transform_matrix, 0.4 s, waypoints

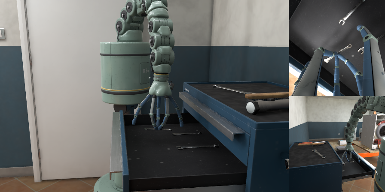R 377 -346 65, -5 -1 -100, 47 -88 -1, 0, tips 0 -4 190, 103 -33 189, 4 6 192, -4 5 192, -102 -33 189. Camera 792 -1234 400, -46 86 -20, 88 47 0
matrix: 0.883 0.467 -0.046 0.377 0.467 -0.884 -0.012 -0.346 -0.047 -0.011 -0.999 0.065; gripper: 0.000; thumb: 0.000 -0.004 0.190; index: 0.103 -0.033 0.189; middle: 0.004 0.006 0.192; ring: -0.004 0.005 0.192; little: -0.102 -0.033 0.189

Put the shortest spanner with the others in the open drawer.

matrix: 0.826 0.563 -0.003 0.404 0.563 -0.826 -0.001 -0.330 -0.003 -0.001 -1.000 0.020; gripper: 0.014; thumb: 0.000 0.013 0.182; middle: -0.007 -0.010 0.183; ring: 0.008 -0.011 0.183
